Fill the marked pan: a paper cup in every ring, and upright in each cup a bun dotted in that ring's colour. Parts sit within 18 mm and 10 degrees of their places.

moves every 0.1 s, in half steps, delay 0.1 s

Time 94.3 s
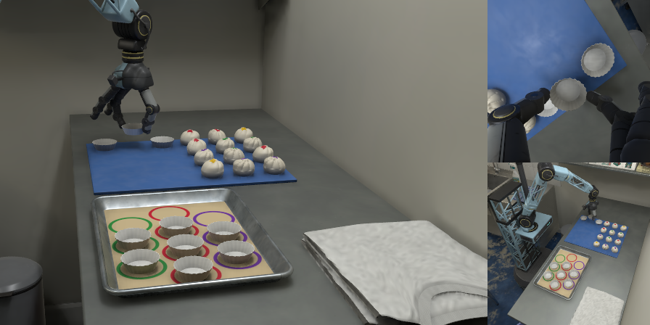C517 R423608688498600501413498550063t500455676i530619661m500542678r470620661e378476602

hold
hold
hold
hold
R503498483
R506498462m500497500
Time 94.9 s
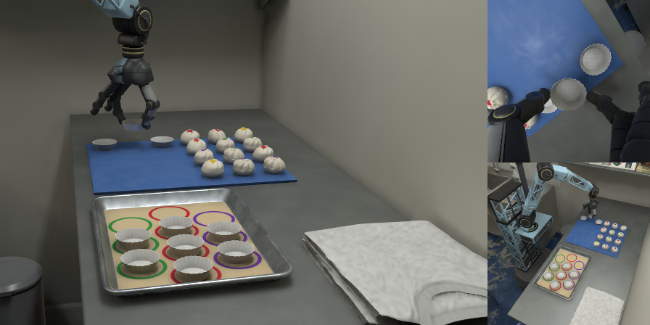C517 R423607688498600501413498549063t500455676i530619661m500542678r470620661e377475601

R511498426500502500500
R514498402
R517498385500504500500
R517500380501504502500
R517500380501504502500
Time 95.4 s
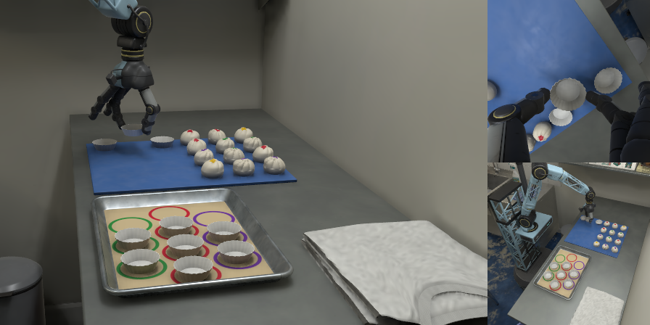C517 R427607666498600502414497551062t500455676i530619661m500541678r470620661e370469589

R517500380498504501500
R517500380498506501500
R517500380
R519500379500506500500
R516500379498506501500
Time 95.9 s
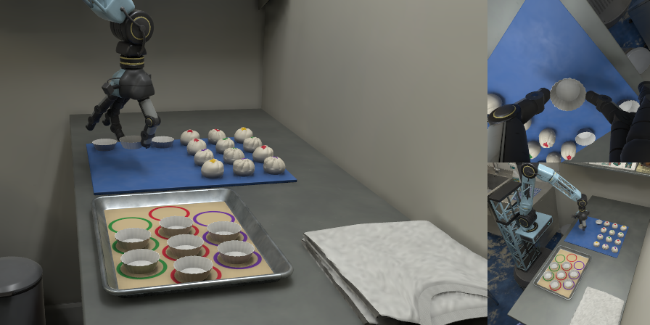C517 R432607633497600503416496555062t500455676i530619661m500540678r470620661e361465577

R517500380498506501500
R517500380499506503500
R517500380501506502500
R519500379500506500500
R517500380498506501500
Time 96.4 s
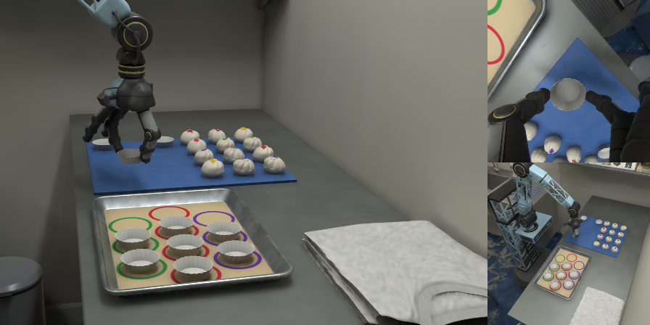C517 R436607606496600504419494558062t500455676i530619661m500540678r470620661e355463570

R517500380498506501500
R517500380498504501500t500502499
R517498380498504501500m500498499
R517498380498504501500t500502500
R518502382497504499500
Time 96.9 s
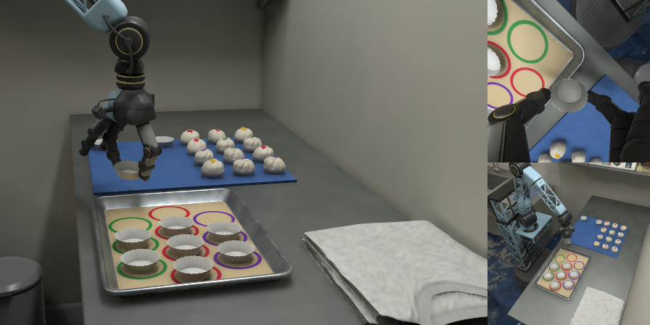C517 R440607576495600504422493562060t500456676i530619661m500539678r470620661e355463565

R515512390497504499500
R514524406
R512542429
R508552454m500499500
R503552479t500501500
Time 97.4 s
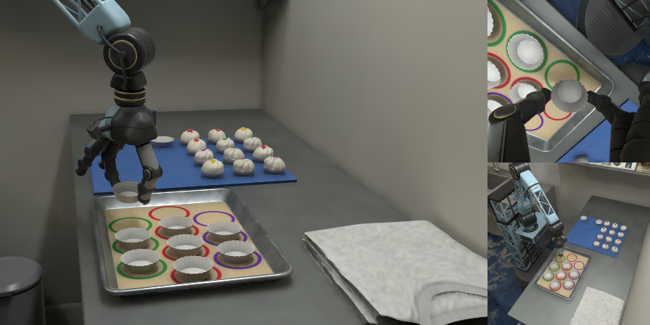C517 R444613552495600505423493563059t500456676i530619661m500539678r470620661e364465560

R501546493t500501500m500499500
R500532500t500501500m500499500
R501522502t500501500
R499510503t500501500
Rt500501500
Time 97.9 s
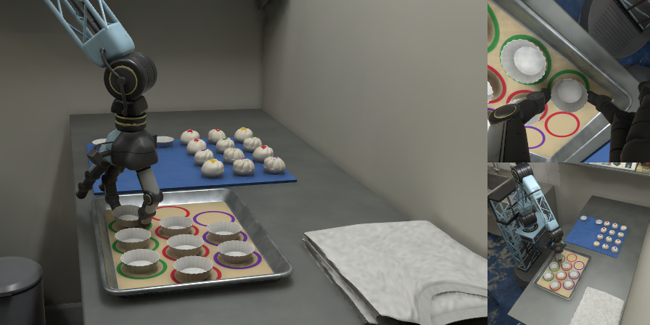C517 R444622551495600504423494563059t500456676i530619661m500539678r470620661e370467559

R500500500t500501500
Rt500500499
Rt500500499
Rt500501500
Rt500496501m500503500
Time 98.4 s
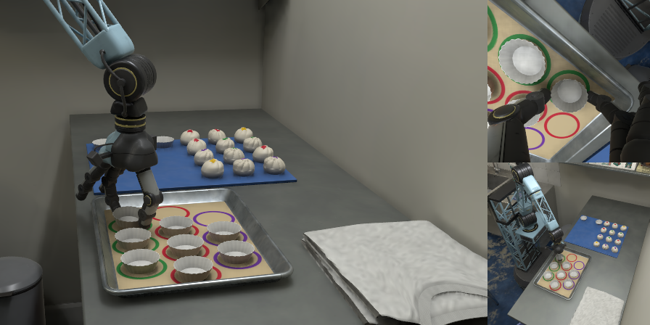C517 R444622551495600504423494563060t500456675i530619661m500539678r470620661e370467559

R500498500t500492501i500501499m500509500r500501499
Rt500492500i500503498m500510500r500503498
R500500500t500496500i500504497m500506500r500504497
Ri500504497r500503497
R500500500
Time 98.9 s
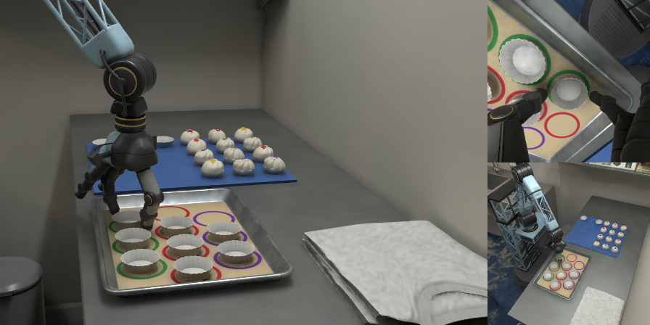C517 R444622551495600504423494563075t500449676i530623658m500548678r470623658e370467559

R500488500t500498500m500502500r500502498
R500468500r500503497
R500444513r500503497
R500424536t500499500r500505496
R499428567r500505496
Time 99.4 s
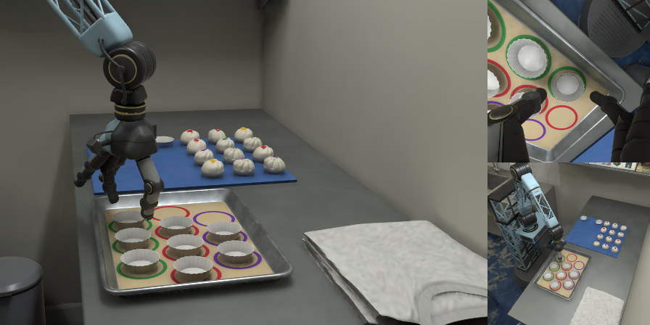C517 R444612554496600504423494563078t500448676i530624657m500550678r470620661e362465561

R498452597500496500500
R500480614
R502494622500494500500
R500500623501494502500
R500502623502494499500
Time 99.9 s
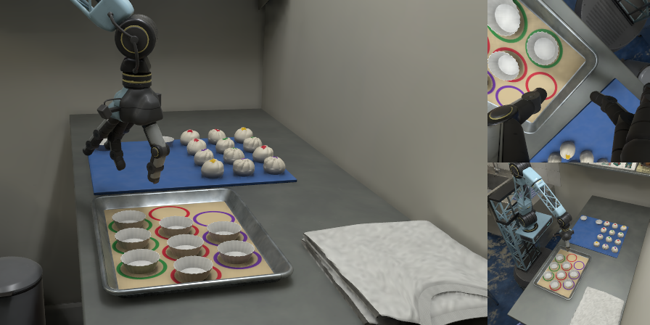C517 R444606581496600502421495561078t500448676i530624657m500550678r470625657e357464567

R500502623502494499500
R500500623502492499500
R500500623502492499500
R500500623502492499500
R499500621502492499500
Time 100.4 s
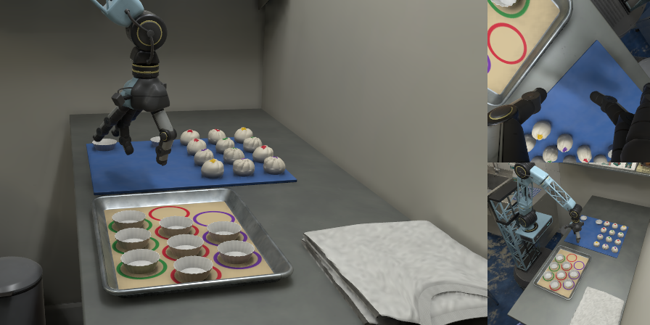C517 R444606612496600502417496556078t500448676i530624657m500550678r470625657e363465573

R502500622502490499500
R500500623500490500500
R499500621500492500500
R499500621501492497500
R501500620502492499500e534518548
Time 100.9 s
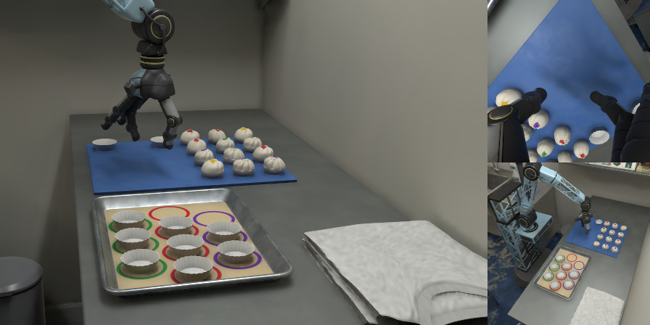C517 R443606642497600501413497549078t500448676i530624657m500550678r470625657e372469582

R500500623502492499500
R500500623502494499500
R499500621501494497500
R499500621501494497500
R500504618502494499500
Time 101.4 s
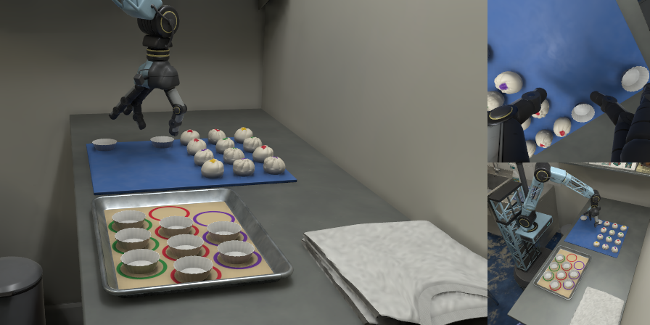C517 R443606673498600501410498544078t500448676i530624657m500550678r470625657e382476596

R500506609500496500500
R500508587500496500500
R499512561
R501510533
R502504513
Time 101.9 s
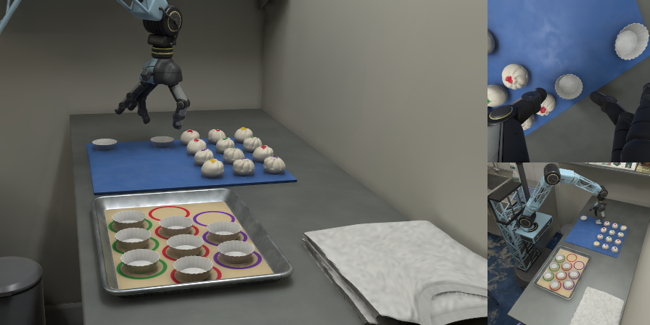C517 R443608693497600500409498542078t500448676i530624657m500550678r470625657e389483608

hold
hold
hold
R500514500
R500528500
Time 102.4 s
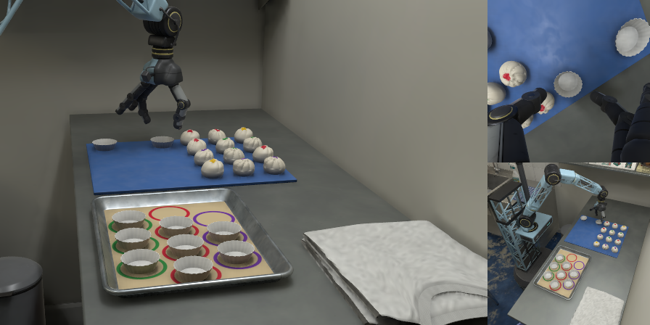C517 R443609693498600501409498542078t500448676i530624657m500550678r470625657e389483608

R500542500
R501544502t500502500m500498500
R503542501t500501500r500499501
R502536499i500498502r500498502
R499524498t500502500i500500499m500498500r500500499
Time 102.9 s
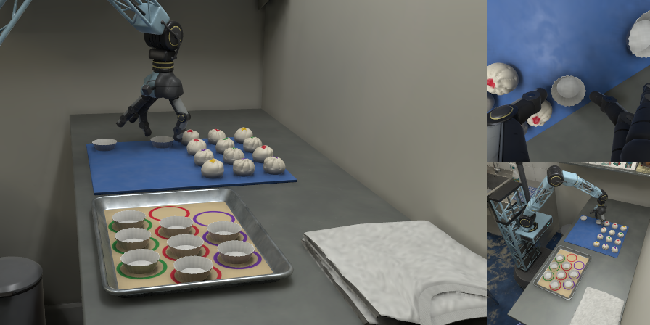C517 R443619694497600500409497542076t500448676i530624657m500548678r470624657e393487611

R499514498t500501500i500499501r500499500
Ri500501499m500499500r500501499
Rt500501500i500502498m500498500
R500500500i500501499r500503497
Rt500503500i500502498m500497500r500504496
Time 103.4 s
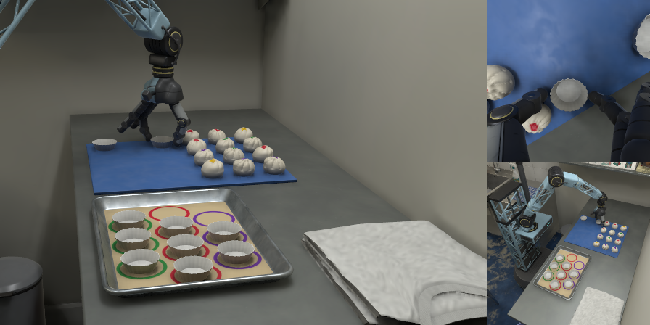C517 R443621693498600501409498542073t500449676i530622660m500546678r470621660e393487611

Rt500505500m500495500
Rm500495500
Rt500505500m500495500
Rt500505500m500496500
R500498500t500501500i500502498m500498500r500503497
R500490500i500501499r500502498
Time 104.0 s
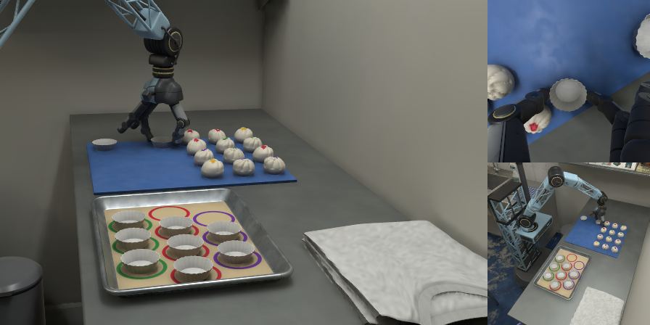C517 R443621694498600501409498542064t500454676i530621660m500542678r470620661e393487611

R500478500t500500499
R499456498
R499442498t500502500i500502498r500503497
R500440500m500498500
R498452501i500502498
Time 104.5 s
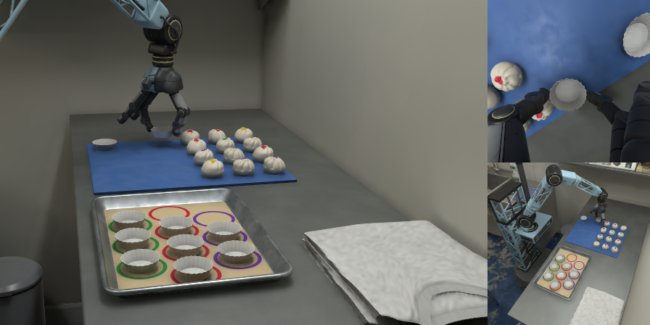C517 R443611693498600501409498542064t500454676i530619662m500542678r470617663e390484608

R500472500t500501500
hold
R500500500r500505496
hold
hold
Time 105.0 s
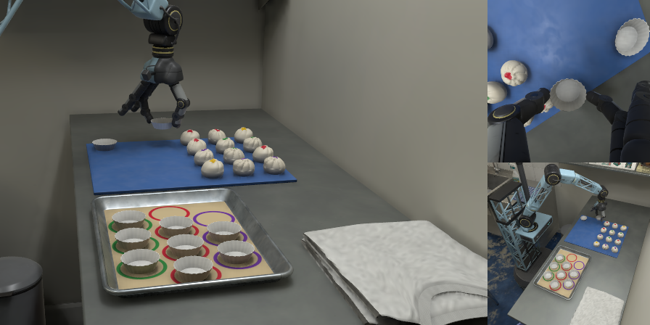C517 R443607694498600501409498542064t500454676i530618663m500542678r470620662e389483607

R505500482e491494495
R513498463m500497499
R522496431502502499500
R532498406502504499500
R536500387500506500500t500502500
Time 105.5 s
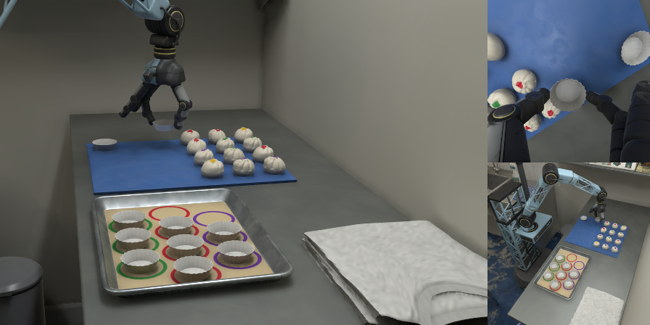C517 R448607678498600501410498543063t500454676i530618663m500541678r470622660e387480601

R537500384501506502500m500499500
R537500384499506503500
R537500384498508501500
R536500387498508501500
R536498387500508500500
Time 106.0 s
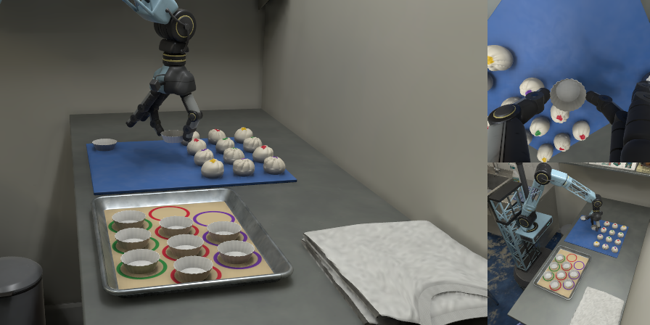C517 R456607653497600502412497548063t500455676i530618663m500541678r470622660e384475588

R537500384501508502500
R537500384501508502500
R537500384498508501500m500498500
R538500386498508501500
R538500386498508501500
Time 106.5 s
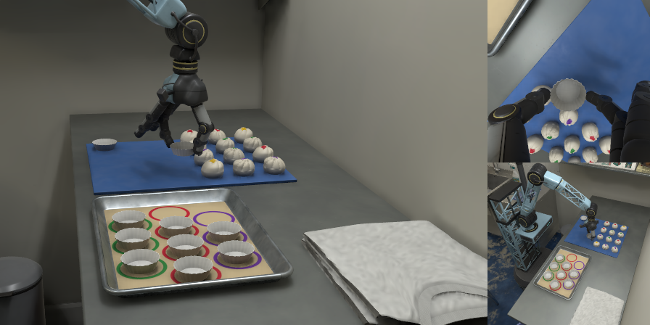C517 R466607624496600503416495554062t500455676i530618663m500541678r470622660e383473577

R537500384500510500500
R535498385500508500500
R536498387500508500500
R538500386498506501500e512504474
R537500384498506501500
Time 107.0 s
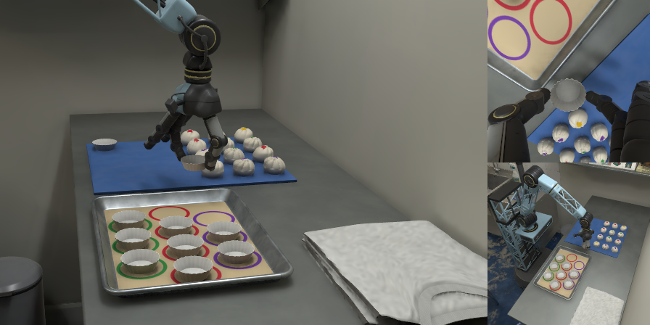C517 R475607595496600503420495560062t500455676i530618663m500541678r470622660e385473568

R536500387500506500500
R536504387500506500500
R534512397500506500500
R529524413
R521540434
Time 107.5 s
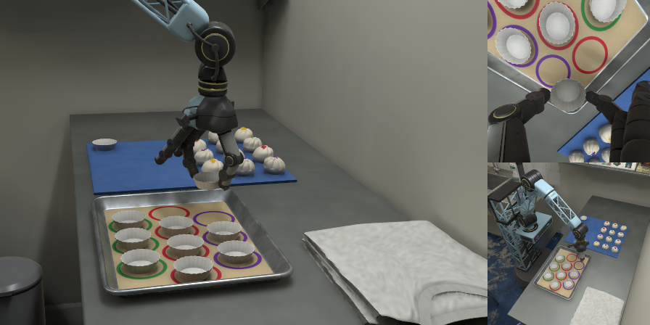C517 R484609569495600504423493563062t500455676i530618663m500541678r470622660e391476559

R514550455
R507552479
R501546493
R500532500
R498520501
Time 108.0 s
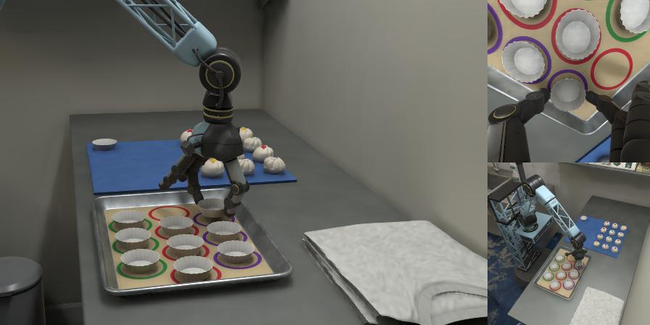C517 R486621563495600504423494563062t500455676i530618663m500541678r470622660e398480557

R500510500m500498500
R500504500
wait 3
Rt500501500i500502498m500499500
R500498500t500499500i500501500m500501500
hold
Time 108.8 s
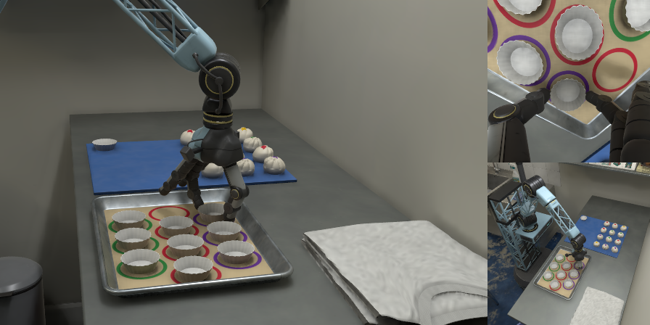C517 R486622563496600504423494563062t500455676i530617664m500540678r470622660e398481557

R500500500i500501499m500501500
Rt500498500i500499501m500501500
R500496500t500499500i500498502
R500480500t500496500i500499501m500503500
R497462504t500494500i500503497m500508500r500501499
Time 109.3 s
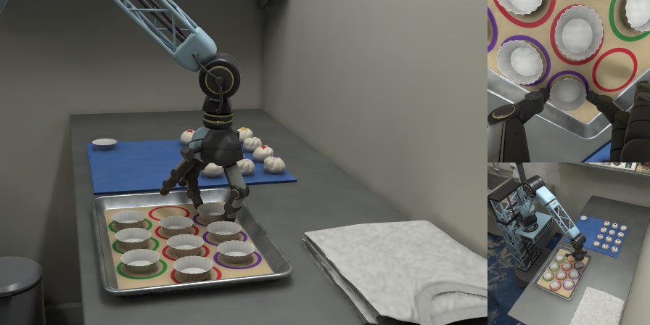C517 R486621563495600504423494563066t500453676i530617664m500543678r470622660e398480557

R488436517500502500500t500494500i500506495r500502498
R475422535500504500500t500497500
R458436560500510500500r500503497
R446464582498516501500i500505496r500504496
R439488594499520503500r500505496
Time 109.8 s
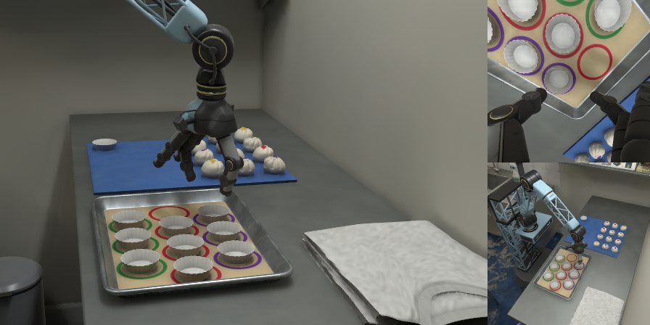C517 R480607571496600504426494567078t500448676i530622660m500549678r470621661e385473562

R436496596499522503500
R435498594500524500500
R436500596500524500500i500503498r500501499
R435500599500526500500
R436500596501530502500
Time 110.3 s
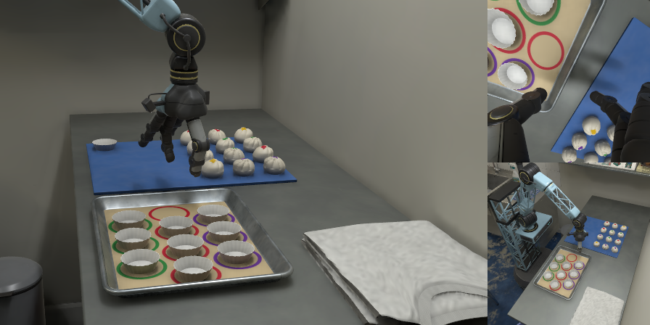C517 R464606595497600503441496581078t500448676i530624658m500550678r470625657e374468570

R436500596501532502500i500501499
R436498596500534500500
R436500596500534500500
R436500596500536500500
R436500596501536502500
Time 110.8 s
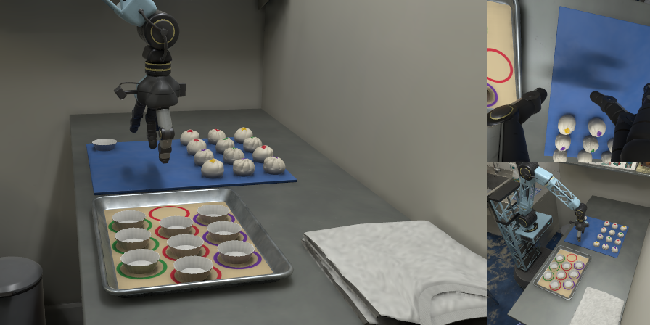C517 R447606619498600503467497594078t500448676i530625657m500550678r470625657e365466576

R436500596501536502500
R435500594501534502500
R435498594500534500500
R436500596500532500500
R436500596500532500500
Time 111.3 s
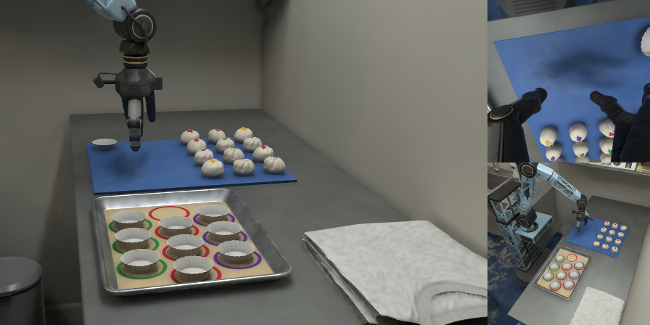C517 R429606645500600502501498600078t500448676i530625657m500550678r470625657e361466583

R436500596501530502500
R436498596503526501500
R436500596503524501500
R435502594502522499500
R438506588500520500500
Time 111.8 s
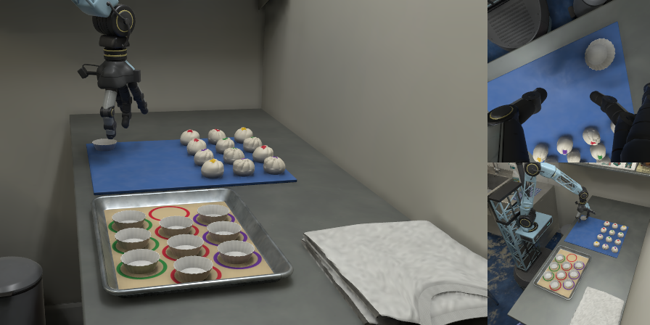C517 R413606669501600502524498597078t500448676i530625657m500550678r470625657e360467591

R446508577500518500500
R463512556501512502500
R475510536503506501500
R487508515503502501500
hold
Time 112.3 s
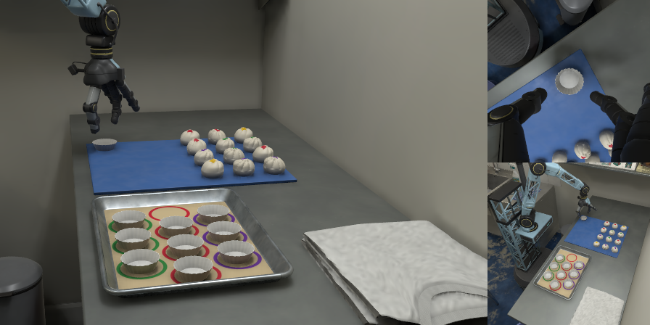C517 R404608682501600502533498594078t500448676i530625657m500550678r470625657e362469598

hold
hold
hold
R502512499
R501526497
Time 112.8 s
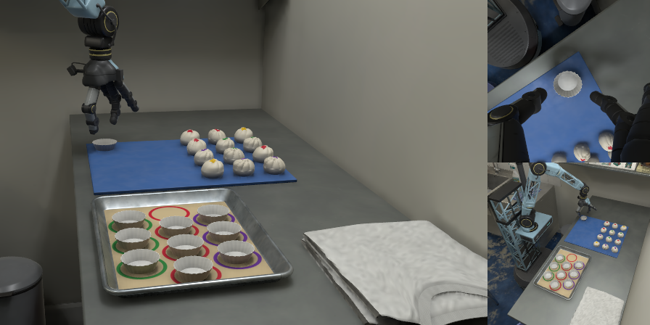C517 R404609682501600502533498594078t500448676i530625657m500550678r470625657e362469598

R503540496
R501546497t500502500m500498500e526512516
R502542499t500501500i500499501r500499501
R502534499i500497503r500497503
R500522500i500500501r500499500
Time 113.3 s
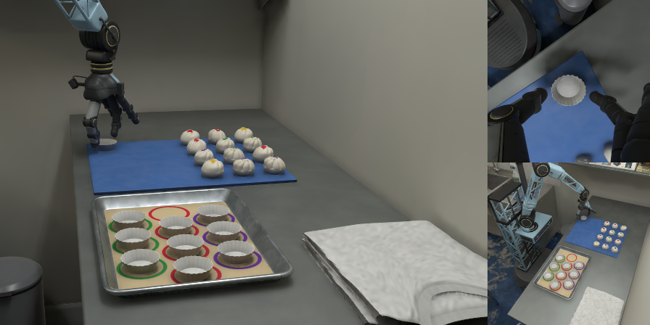C517 R404619682500600502533498594076t500449676i530624657m500548678r470624657e367472602

R499516498t500501500i500499501m500498500r500499500
R500508500i500501499m500499500r500501499
Ri500500499m500498500
Ri500500499r500503497
Rt500503500i500502498m500498500r500504496
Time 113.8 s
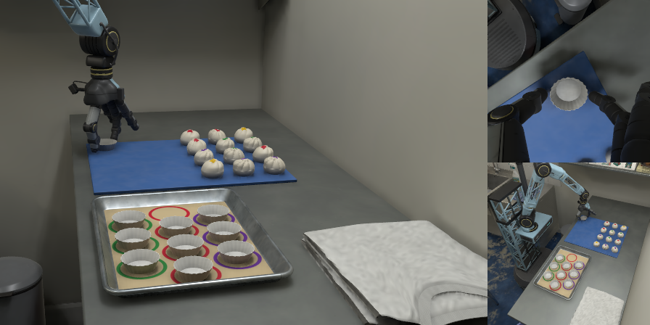C517 R404621682500600502533498594074t500449676i530620661m500547678r470621660e368472603

Rt500506500m500495500
Rt500505500m500495500
Rt500505500m500495500
Rt500501500i500504496m500499500
Rt500501499i500503497m500498499r500504497
R500498500i500502498r500503498
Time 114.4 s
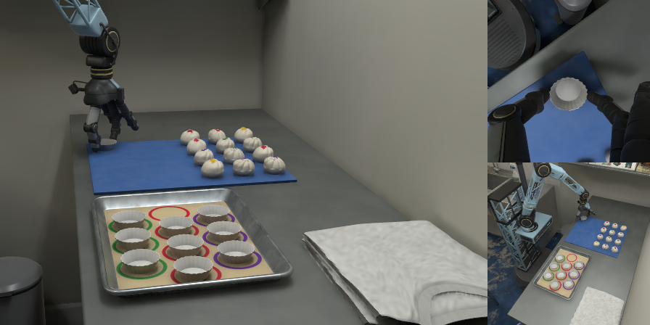C517 R404621682500600502533498594065t500454676i530620661m500543678r470621661e368472603

R500490500t500502500i500502498m500498500
R500478500t500502500
R499456498r500499500
R499442498i500503497
R500440500r500501499
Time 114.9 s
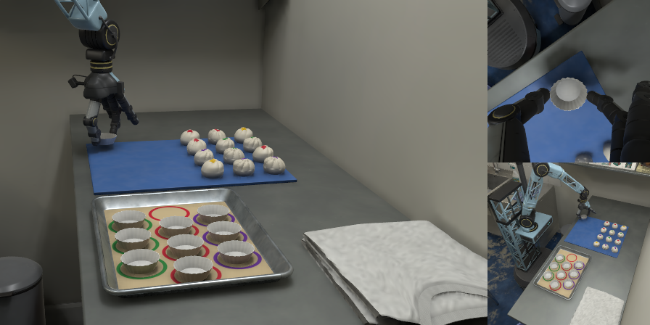C517 R404613682501600502533498594065t500454676i530618663m500543678r470618663e365470600

R500452500
R500474500
hold
R500500500i500505496m500498500
hold
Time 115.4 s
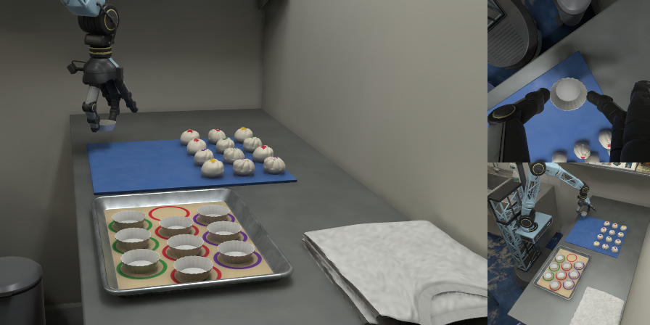C517 R404607682501600502533498594064t500454676i530618663m500542678r470618663e362469597

hold
R507500483500502500500
R518500464500506500500
R534500432500512500500
R546500411500516500500
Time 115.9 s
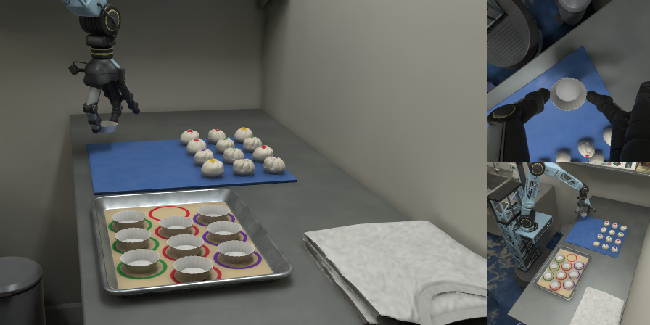C517 R407607675501600502537498593064t500454676i530621660m500542678r470618663e361468594

R554500396500520500500
R556498391500520500500
R556500391500522500500
R553500390497524499500
R554500391497528499500
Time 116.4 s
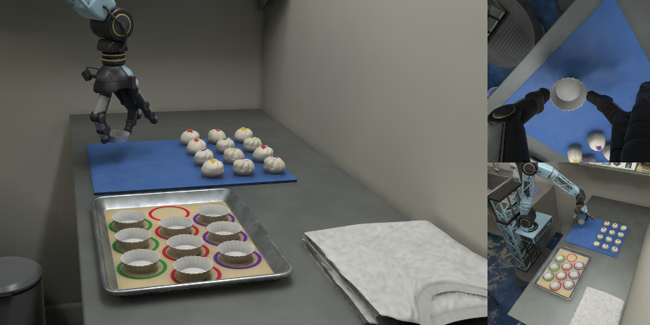C517 R421607648501600503553497585064t500454676i530621660m500542678r470618663e357465583

R555500393498530501500m500498500
R556498391500532500500
R556500391499532498500
R554500391499530498500t500502500
R555500393497530499500
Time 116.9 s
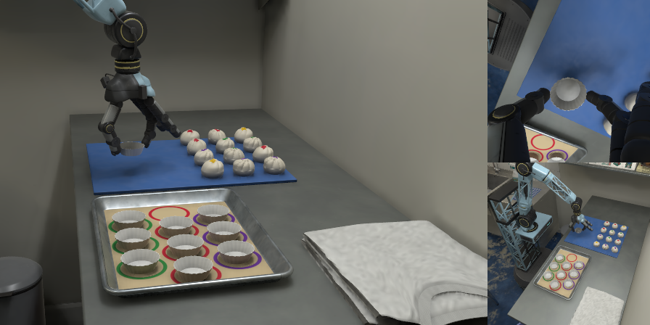C517 R435607621502600502574497567064t500455676i530621660m500542678r470618663e356464576

R556500391498530501500
R556498391498528501500
R556500391499526498500
R554500391499524498500
R554500391497522499500
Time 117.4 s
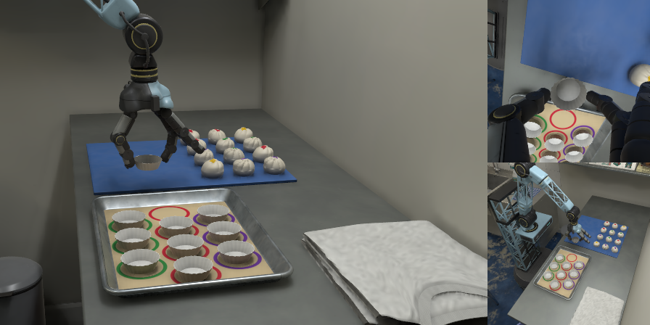C517 R449607594502600502588497547063t500455676i530621660m500542678r470618663e360464572

R555502393497520499500
R550512402497516499500
R543524415500514500500
R533540435
R521552456
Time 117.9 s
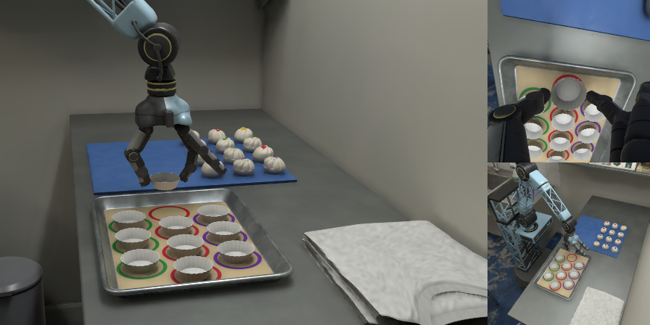C517 R461613570501600502594498535063t500455676i530621660m500542678r470618663e371467569

R510552480497500499500
R504546494
R500534500m500497499
R498522501
R498510501
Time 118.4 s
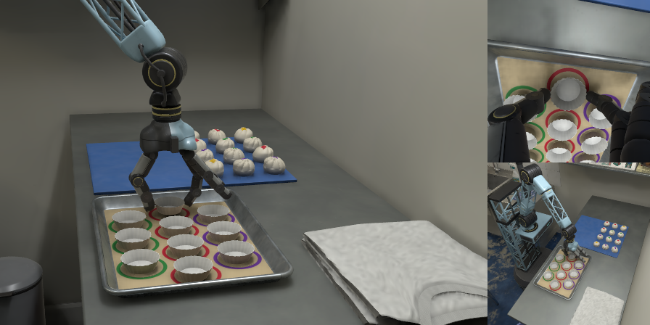C517 R462622568501600501594498535062t500455676i530621660m500541678r470618663e379470569

Rm500498500
hold
hold
Rt500501500m500499500r500502499
R500498500t500499500m500500499r500501500
Rm500501500
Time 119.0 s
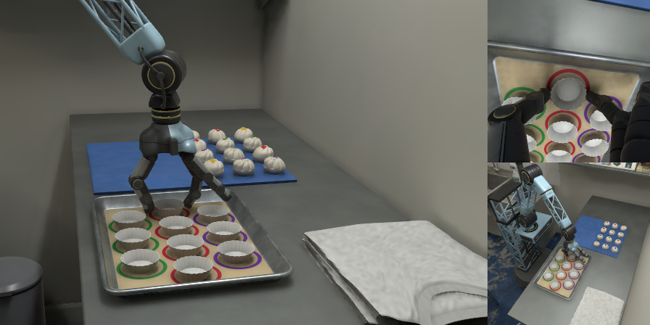C517 R462622568502600501594498535063t500455676i530621660m500541678r470619662e379470569

R500500500
Rt500498500m500501500r500499501
R500496500t500499500
R500480500t500497500m500503500
R501460502
